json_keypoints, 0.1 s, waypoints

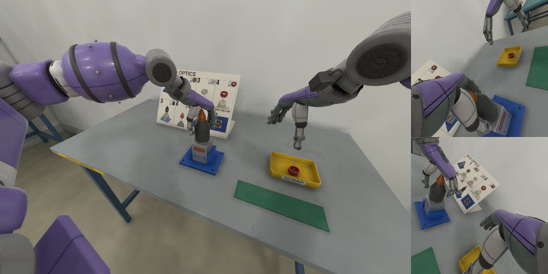R 563 30 1017, 0 0 -100, 77 64 0, 96, tips 15 -12 123, 21 106 124, 4 107 125, -13 107 121. L 520 267 971, -1 0 -100, -90 44 1, 65, tips 15 -7 124, 21 -86 126, 4 -86 125, -12 -87 122. Base. Camera 186 46 1226, 68 43 -59, 53 -85 0
{"right": {"points": [562.6, 30.3, 1137.1, 518.4, -7.0, 1017.0, 607.3, 67.5, 1017.2], "thumb": [14.9, -12.0, 122.7], "index": [21.3, 105.8, 123.9], "middle": [4.1, 106.6, 125.4], "ring": [-12.7, 107.0, 121.2]}, "left": {"points": [520.4, 266.3, 1091.2, 481.6, 285.4, 971.5, 557.8, 247.9, 970.9], "thumb": [15.4, -6.5, 124.3], "index": [20.9, -86.5, 125.5], "middle": [4.4, -86.3, 125.4], "ring": [-12.3, -87.2, 121.9]}, "base": [0.0, 0.0, 0.000]}

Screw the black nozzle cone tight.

{"right": {"points": [562.5, 29.9, 1136.8, 518.1, -6.5, 1016.7, 606.9, 66.7, 1016.9], "thumb": [15.0, -12.1, 122.7], "index": [21.3, 106.0, 123.9], "middle": [4.2, 106.2, 124.6], "ring": [-12.6, 107.2, 121.2]}, "left": {"points": [521.3, 266.1, 1091.5, 478.8, 258.7, 971.8, 562.4, 273.9, 971.3], "thumb": [15.3, -6.6, 124.3], "index": [20.9, -86.3, 125.5], "middle": [4.4, -86.5, 125.4], "ring": [-12.3, -87.3, 121.9]}, "base": [-0.2, 0.0, 0.000]}
